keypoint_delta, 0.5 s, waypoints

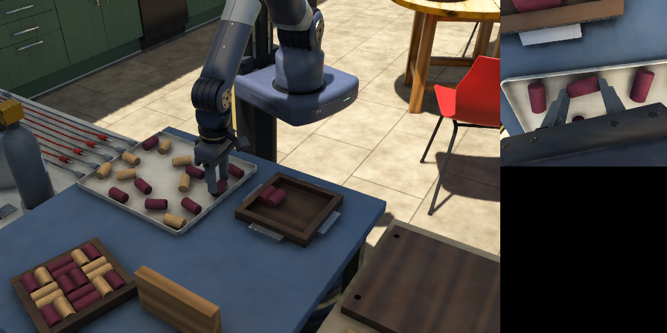R -96 658 917, -1 100 0, -43 0 -90, 47. Base. Camera 692, -2 56 83, 100 3 0

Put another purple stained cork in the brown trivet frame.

R523455489500501494501501505 B500500500
